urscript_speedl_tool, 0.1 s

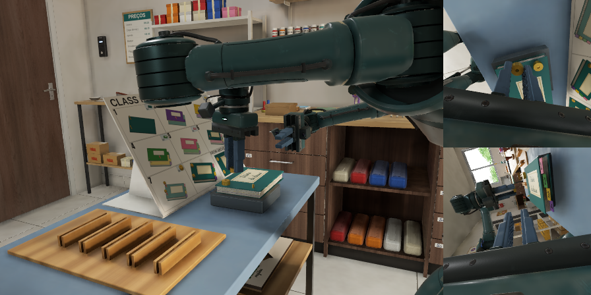R 157 206 991, -58 12 -81, 7 99 10, 14. L 22 214 775, -1 100 0, -56 -1 83, 19. Base. Camera 322, -1 22 98, 100 3 0

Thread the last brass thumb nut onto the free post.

speedl(in_tool([0.000, 0.000, 0.000, 0.00, 0.00, 0.00]), a=5) # right
rq_move(223) # right
speedl(in_tool([-0.116, -0.055, 0.042, 0.03, 0.00, -0.54]), a=5) # left
rq_move(230) # left
set_base([0.000, 0.000, 0.00])
